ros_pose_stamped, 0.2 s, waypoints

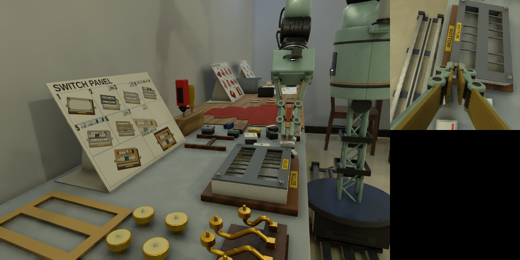R 314 854 102, -1 58 -81, 100 2 1, 7. Base. Camera 280 1595 304, 38 -89 -26, -92 -38 -5
pose: {position: {x: 0.3140, y: 0.8540, z: 0.1016}, orientation: {x: -0.664, y: -0.683, z: -0.216, w: 0.214}}
gripper: {position: 0.0072}
base: {forward: 0.0000, left: 0.0000, turn_left: 0.000}

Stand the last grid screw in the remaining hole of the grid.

pose: {position: {x: 0.3127, y: 0.8555, z: 0.0904}, orientation: {x: -0.667, y: -0.677, z: -0.219, w: 0.220}}
gripper: {position: 0.0051}
base: {forward: 0.0001, left: 0.0000, turn_left: 0.000}
